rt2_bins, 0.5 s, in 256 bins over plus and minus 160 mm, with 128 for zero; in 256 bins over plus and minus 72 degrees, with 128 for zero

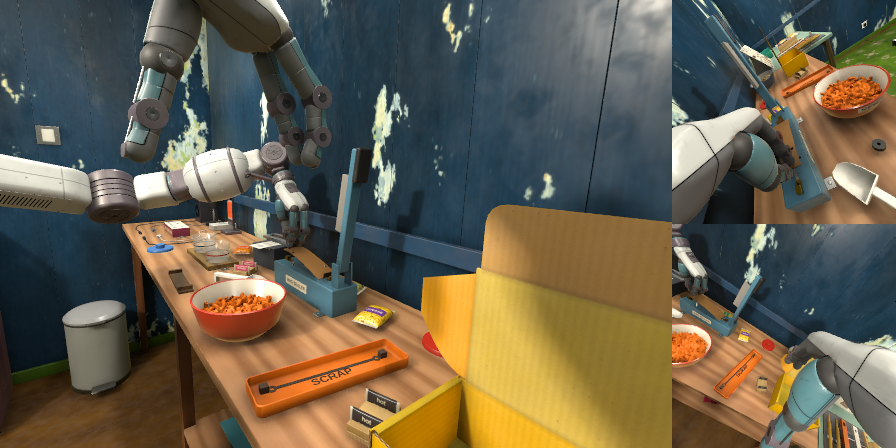R 577 -353 359, 0 0 -100, 100 0 0, 119, tips 21 -14 152, 30 130 154, 6 130 155. L 914 153 130, 0 -1 -100, -9 100 -1, 0, tips 22 -49 153, 34 -65 155, 9 -67 154. Base. Camera 472 -652 345, 58 79 -18, 81 -59 2

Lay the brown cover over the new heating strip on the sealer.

0 128 128 128 128 128 128 0 128 128 128 128 128 128 128 128 128 128 129 124 128 128 128 255 128 128 128 128 128 128 128 128 128 128 128 128
